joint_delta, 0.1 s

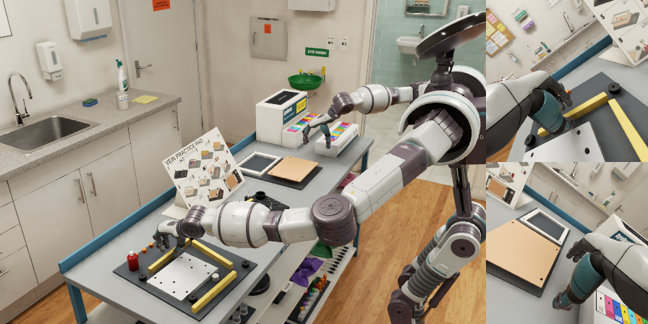R joints 67 64 -63 123 -138 71 -121, 632 -272 131, 0 0 -100, 100 -1 0, 100, tips 22 -2 153, 30 119 155, 6 119 154. L joints 59 64 -49 62 89 -31 -20, 799 693 47, 22 -1 -97, -97 5 -22, 26, tips 22 -35 153, 33 -81 155, 9 -81 154. Torso joints 531. Base. Camera -118 1633 1023, 48 -76 -44, -85 -52 -3

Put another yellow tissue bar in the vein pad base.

R500500500500500500500499t500500500m500499500 L495495502494503505493499t500500500i500500500m500500500 B500500500
